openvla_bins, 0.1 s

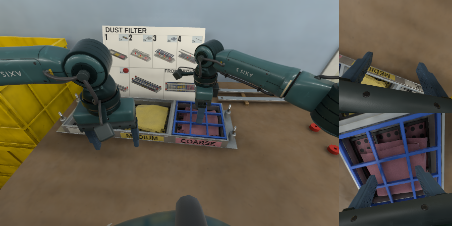R 105 -4 581, 0 74 68, 12 -67 73, 72. L -129 73 407, -1 73 68, -100 6 -8, 83. Base. Head 6 43. Camera 465, 0 -73 -68

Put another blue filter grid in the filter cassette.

128 123 123 128 128 128 178 132 128 129 128 129 129 192 128 128 128 128 128
